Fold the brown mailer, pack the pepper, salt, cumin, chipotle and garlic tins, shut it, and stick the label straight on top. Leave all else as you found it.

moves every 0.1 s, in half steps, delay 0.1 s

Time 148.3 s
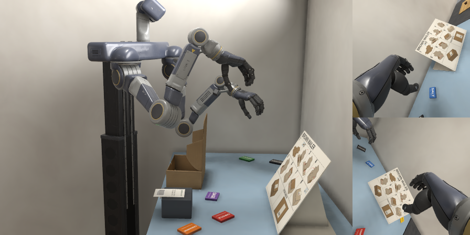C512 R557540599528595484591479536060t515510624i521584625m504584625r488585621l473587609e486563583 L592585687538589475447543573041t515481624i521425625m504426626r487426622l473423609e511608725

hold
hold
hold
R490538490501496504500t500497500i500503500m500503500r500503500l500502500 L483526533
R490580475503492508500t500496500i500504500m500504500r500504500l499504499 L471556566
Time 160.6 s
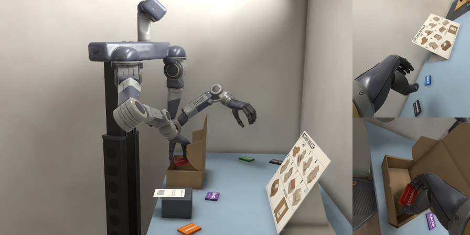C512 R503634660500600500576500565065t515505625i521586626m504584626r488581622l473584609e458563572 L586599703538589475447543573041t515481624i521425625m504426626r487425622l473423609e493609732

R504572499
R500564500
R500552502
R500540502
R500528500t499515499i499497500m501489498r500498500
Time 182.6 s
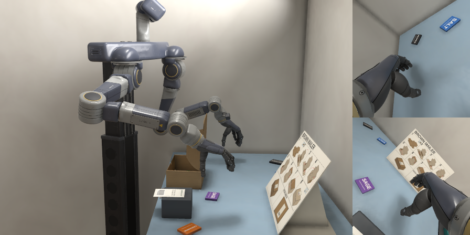C512 R533615578517598503597482519086t515496625i521597625m504597625r488598622l473598606e424554571 L576632725492600502407493463074t515498624i521409625m504408625r488408622l473408608e485609735

L593492512501466494500
L597484512501466494500
L597486512499466494500
L597492512499470494500
L597500510501476494500
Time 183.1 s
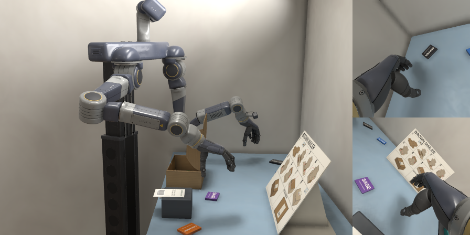C512 R533615578517598503597482519086t515496625i521597625m504597625r488598622l473598606e424554571 L603630727496600500423497436074t515498624i521409625m504408625r488408622l473408608e513608728

L597506508501480496500
L599510507499482496500
L599512507499482494500
L590512507499484496500
L555506503499490496500
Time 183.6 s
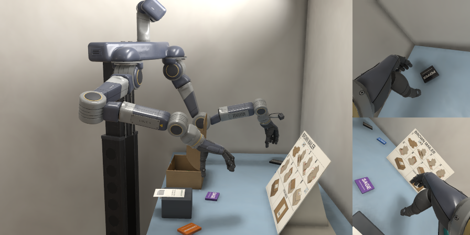C512 R533615578517598503597483519086t515496625i521597625m504597625r488598622l473598606e424554571 L630633729499600500436499423074t515498624i521409625m504408625r488408622l473408608e536598722

hold
hold
hold
L498500502
hold
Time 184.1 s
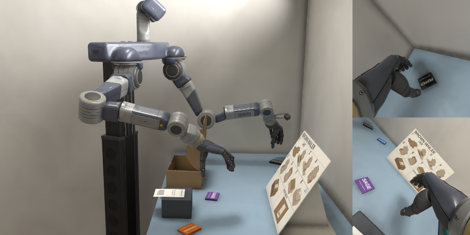C512 R533615578517598503597482519086t515496625i521597625m504597625r488598622l473598606e424554571 L632633729500600500437500422074t515498624i521409625m504408625r488408622l473408608e538597722

L502516500t500498500i500502500m500501500r500502500l499500500
L501540496t500491500i500505500m500503500
L503558493500502500500t500497500i500502500m500501500
L503562491t500501500i500499500m500501500
L503556493t500502500i501500500m500502500r500502500l500499500
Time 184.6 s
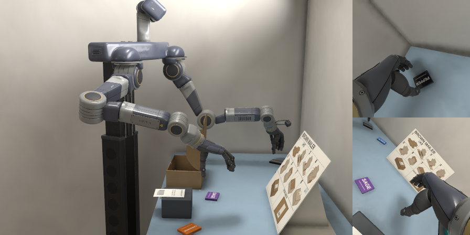C512 R533615578517598503597483519086t515496625i521597625m504597625r488598622l473598606e424554571 L633644727500600500436500423068t515494625i521412625m504410625r488410622l472410609e538597722

L502548498i500501500l500499500
L500538500l501500500
L498534500l500501500
L498524500
L498510502
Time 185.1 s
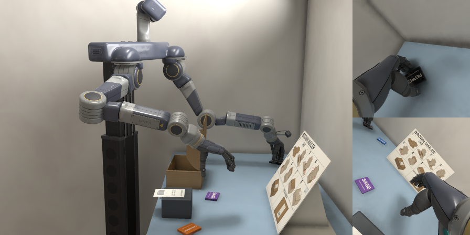C512 R533615578517598503597483519086t515496625i521597625m504597625r488598622l473598606e424554571 L633655726500600500436500423067t515494625i521413625m504412625r488411622l473411609e538597722

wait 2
Lt500496500i500505500m500505500r500504500l500506500
hold
Lt500496500i500505500m500505500r500504500l500506500
Lt500496500i500505500m500505500r500505500l500506500
Lt500496500i500505500m500505500l500506500
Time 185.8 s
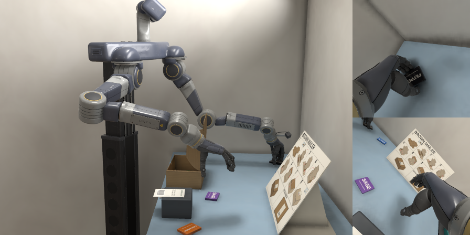C512 R533615578517598503597483519086t515496625i521597625m504597625r488598622l473598606e424554571 L633655726500600500436500423058t515491625i521418625m504417625r488416622l473418609e538597722

Lt500496500i500505500m500505500r500505500l500506500
Lt500496500i500505500m500505500r500505500l500506500
Lt500496500i500505500m500505500r500505500l500506500
Lt500501500i500505500m500505500r500505500l500505500
Lt500495500i500502500m501500500r500506500l499500500
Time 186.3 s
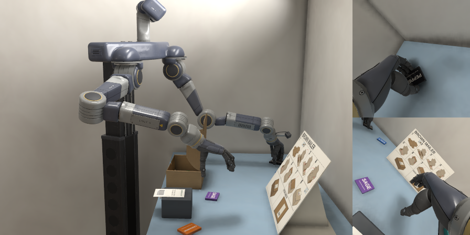C512 R533615578517598503597483519086t515496625i521597625m504597625r488598622l473598606e424554571 L633655726500600500436500423048t515487625i521425625m504424625r488424622l473428609e538597722

Lt501486498i500505499m500501499l500498500
Lt501477496i500508498m500503499r500503499
Lt501477496i500510498m500504499r500504499
Lt500477496i500513498m500507499l500502500
hold
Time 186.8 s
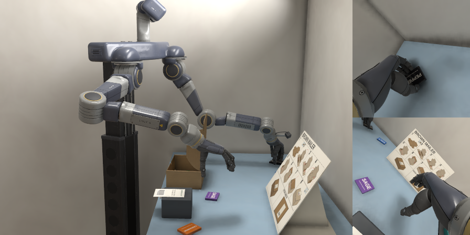C512 R533615578517598503597483519086t515496625i521597625m504597625r488598622l473598606e424554571 L633655726500600500436500423045t516485624i521425625m504425625r487426622l473429609e538597722

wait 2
L498478502
L498452502
L498426500
L499418506
L500456535
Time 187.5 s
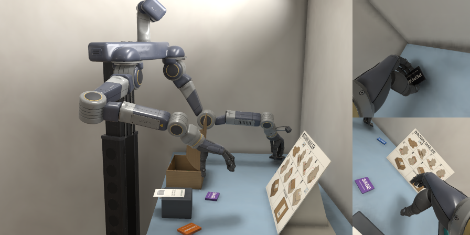C512 R533615578517598503597483519086t515496625i521597625m504597625r488598622l473598606e424554571 L633643726500600500436500423045t516485624i521425625m504425625r487426622l473429609e538597722

L500504561
L498518547
L499506518
hold
Lt499477495
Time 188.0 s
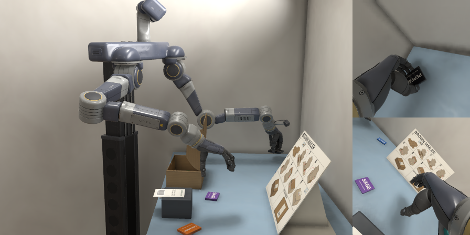C512 R533615578517598503597483519086t515496625i521597625m504597625r488598622l473598606e424554571 L634642735500600500436500423045t516485624i521425625m504425625r487426622l473429609e537598725

hold
hold
hold
L498498500
hold
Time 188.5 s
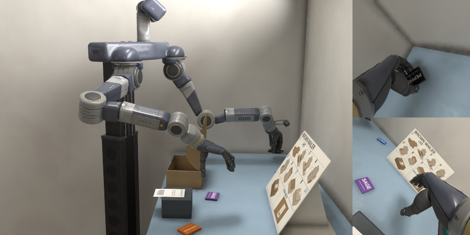C512 R533615578517598503597483519086t515496625i521597625m504597625r488598622l473598606e424554571 L633642735500600500436500423045t515485624i521425625m504425625r487426622l473429609e537598724

hold
hold
B497499500
B487496502
B474492504
B461487505
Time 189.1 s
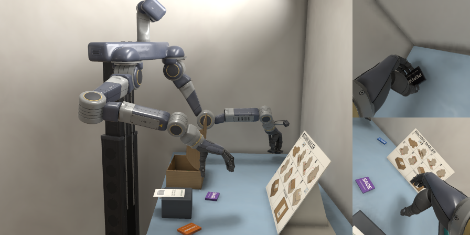C512 R532616579517599504597483520086t515496625i521597625m504597625r488598622l473598606e418554572 L631643736500600500436500423045t515485624i521425625m504425625r487426622l473429609e531598726

B451484506
B445482507
B443482507
B445482507
B451484507
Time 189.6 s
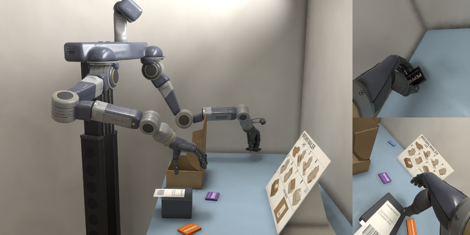C512 R503615586517598504596482522086t515496625i521597625m504597625r488598622l473598606e392554576 L599641746501600500438500421045t515485624i521425625m504425625r487426622l473429609e501598733

B460487506
Lt498477496r501504499 B472491504
B485495502
hold
hold
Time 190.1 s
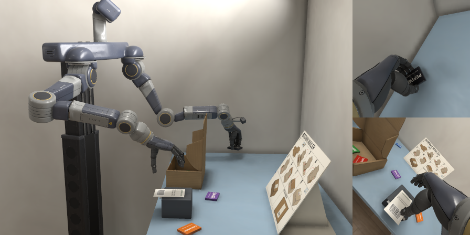C512 R488615590517598504595482524086t515496625i521597625m504597625r488598622l473598606e380555578 L581641751501600500440500420045t514485624i521426625m504425625r488426622l473429609e486597736

hold
Lt501477496
hold
hold
hold
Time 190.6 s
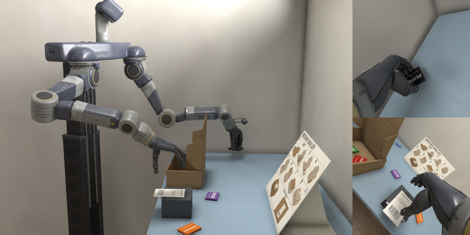C512 R489615590517598504596483524086t515496625i521597625m504597625r488598622l473598606e380554578 L582642751500600500440500420045t514485624i521426625m504425625r488426622l473429609e486598736

hold
hold
Lt502476496m501507498
L476488502500504500500
L440466502500510500500
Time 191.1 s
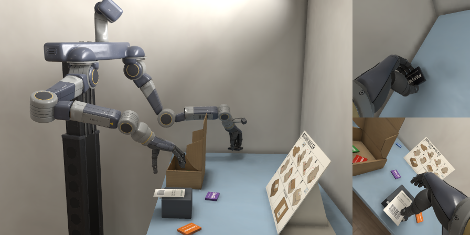C512 R489615590517598504596483524086t515496625i521597625m504597625r488598622l473598606e380554578 L582642751500600500439500420045t514485624i521426626m504425625r488426622l473429609e485599736

L413458499500514500500
L403462492500514500500
L402470484500514500500
L403478478500512500500
L404484474498512502500
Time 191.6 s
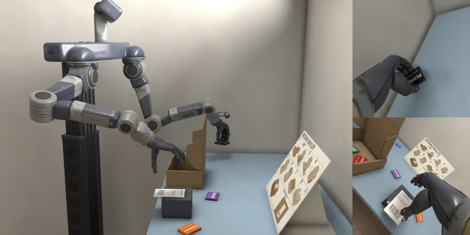C512 R489615590517598504596483524086t515496625i521597625m504597625r488598622l473598606e380554578 L558632749501600500430501429045t515485625i521426626m504425625r488426622l473429609e462608739

L402486472498512502500
L400484473500510502500
L400484473500510502500
L402486472500512500500
L402486472500512500500
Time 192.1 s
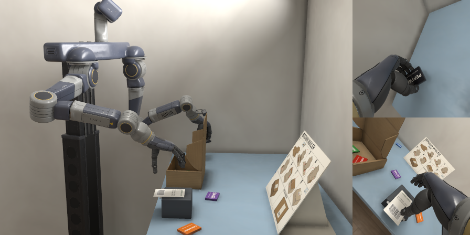C512 R489615590517598504596483524086t515496625i521597625m504597625r488598622l473598606e380554578 L532628741501600500423501436045t515485625i521426626m504425625r488426622l473429609e439609744

L402486472498512502500t502477496m500507498r500503499
L402486472498510502500
L409486467500512502500
L423490456500516500500
L445496440500520500500
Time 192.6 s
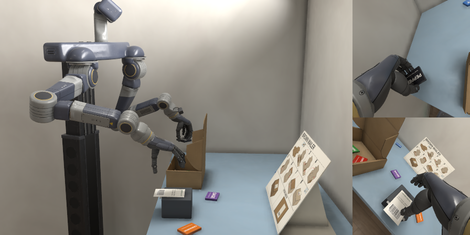C512 R489615590517598504596482524086t515496625i521597625m504597625r488598622l473598606e380554578 L506624732501600500416501446045t516485625i521426626m504425625r488426621l473429609e419603755

L468502422498528502500
L484504409498532502500
L491506402500534500500
L493506402500534500500
L493506402498534500500
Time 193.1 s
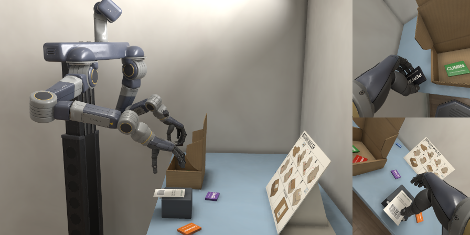C512 R489615590517598504596483524086t515496625i521597625m504597625r488598622l473598606e380555578 L499625709501600500404501471045t516485625i521426626m504425625r488426621l473429609e428606756

L493506402498534500500
L493506400500534500500
L495504424500526500500
L496500466
L497498496498504500500
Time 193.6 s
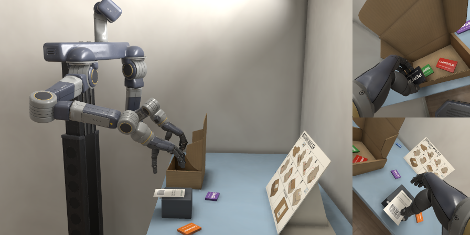C512 R489615590517598504596483524086t515496625i521597625m504597625r488598622l473598606e380554578 L498627684501600501400501498045t516485625i521426626m504425625r488426621l473429609e441609749

hold
hold
L540516495
L575536485r500502500
L563556487500502500500
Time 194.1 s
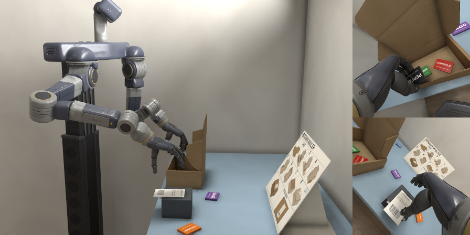C512 R489615590517598504596482524086t515496625i521597625m504597625r488598622l473598606e380554578 L503629683500600500400500499045t516485625i521426626m504425625r488426621l473429609e444609746

L532574497
L511578502
L501570504
L499554504
L498538502t500482497i499509498m500505498r500502500
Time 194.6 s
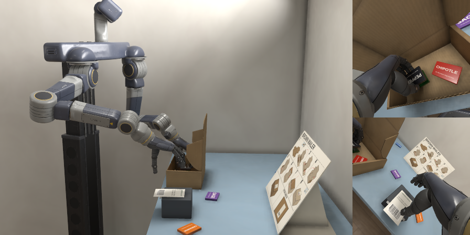C512 R489615590517598504596482524086t515496625i521597625m504597625r488598622l473598606e380554578 L510648682500600500400500500045t516485625i521426626m504425625r488426621l473429609e441609748

L500518502t500494500i500503500m500502500r500501500
L500506502t500501500i500499500m500499500r500499500l500499500
Lt500502500i500498500m500498500r500498500l500497500
Lt500503500i500497500m500496500r500496500l500496500
Lt500503500i500496500m500496500r500495500l500495500
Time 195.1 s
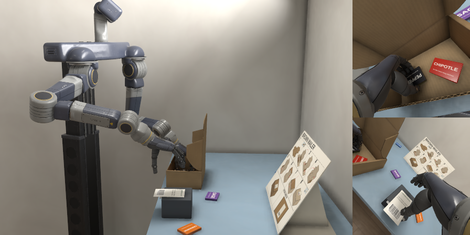C512 R489615590517598504596482524086t515496625i521597625m504597625r488598622l473598606e380554578 L510652682500600500400500500050t516488625i521423626m504424625r488425622l473427609e440609748

Lt500508500i500489500m500490500r500488500l500484500
Lt500505500i500491500
hold
Lt499500500
hold
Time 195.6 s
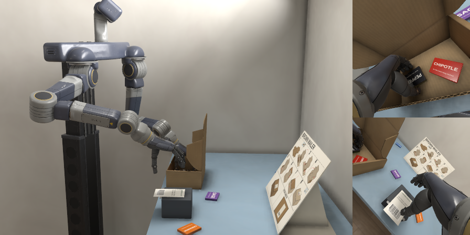C512 R489615590517598504596482524086t515496625i521597625m504597625r488598622l473598606e380554578 L510652682500600500400500500066t515494625i521413626m504413625r488412622l473410609e440609748

hold
L498474502
L498446502
L500426502
L496418503r499500500
L477428506
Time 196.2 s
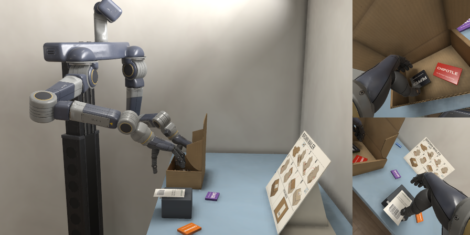C512 R489615590517598504596482524086t515496625i521597625m504597625r488598622l473598606e380554578 L510637682501600500400501500066t515494625i521413626m504413625r488412622l473410609e443609746

L457442509
L435458513
L427470523
L460474552501500504500
L504472583503500508500
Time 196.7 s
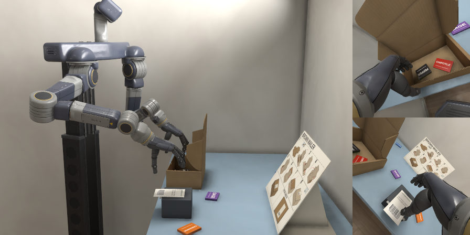C512 R489615590517598504596482524086t515496625i521597625m504597625r488598622l473598606e380554578 L496625688500600500400500500066t515494625i521413626m504413625r487412622l473410609e437609751

L527472599504500510500
L530472600503500508500
L527472599503500506500
L525472599503500508500
L525472599505500507500
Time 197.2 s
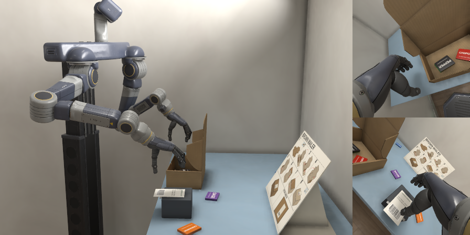C512 R489615590517598504596482524086t515496625i521597625m504597625r488598622l473598606e380554578 L503618714492600503400492500066t515494625i521413626m504413625r487412622l473410609e428607752

L525470599505500507500
L526472601505500507500
L524474593503500506500
L514484558
L504494522502500502500
